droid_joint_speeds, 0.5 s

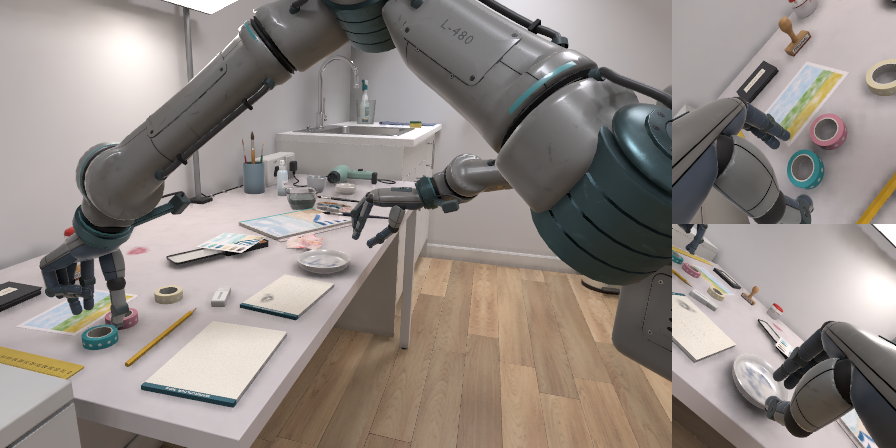R joints 87 17 80 70 -55 -19 -27, 651 148 71, 22 41 -88, 42 78 47, 17, tips 15 32 122, 21 64 123, 4 64 123, -12 65 120, -28 66 108. L joints 130 15 -48 89 -108 28 109, 504 608 51, -1 -1 -100, -78 -63 1, 63, tips 15 -9 122, 24 -87 123, 6 -86 123, -8 -31 78, -18 -33 70. Torso joints 664. Camera -156 503 340, 91 -33 -27, -34 -94 1

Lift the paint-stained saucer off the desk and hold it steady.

[-0.14, -0.12, 0.09, -0.19, 0.03, -0.03, -0.15, 0.81, 0.000, 0.000, 0.000, 0.000, 0.000, 0.000, 0.000, 0.000, 0.000, 0.000, 0.000, 0.000, 0.000, 0.000, 0.000, 0.00, 0.00, 0.00, 0.00, 0.00, 0.00, 0.00, 0.32, 0.000, 0.000, 0.000, 0.000, 0.000, 0.000, 0.000, 0.000, 0.000, 0.000, 0.000, 0.000, 0.000, 0.000, 0.000, -0.001]
